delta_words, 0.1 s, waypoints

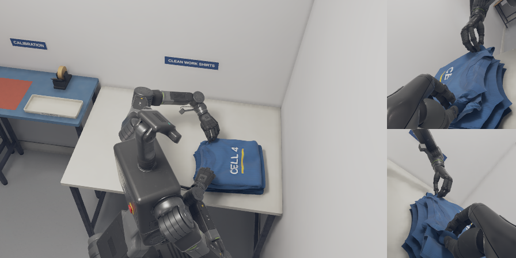R 110 1543 1021, 20 86 47, 33 -51 79, 0, tips 17 43 122, 22 59 126, 5 58 125, -13 54 122, -28 54 110. L 142 1551 1261, 21 90 -37, -44 43 79, 0, tips 16 -46 121, 21 -59 126, 4 -56 125, -12 -51 122, -27 -54 109. Base. Camera 2444, 3 76 65, 100 -4 0

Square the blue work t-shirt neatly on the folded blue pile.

R left 2 up 5 near 1 tipaway 3 ccw 1 tipright 1 close 1t502522489i498481492m500493497r500498499l500501500 L left 6 up 7 away 6 tipnear 4 tipright 2t502481490i499518493m501507497r500499500l500499500 B500500500
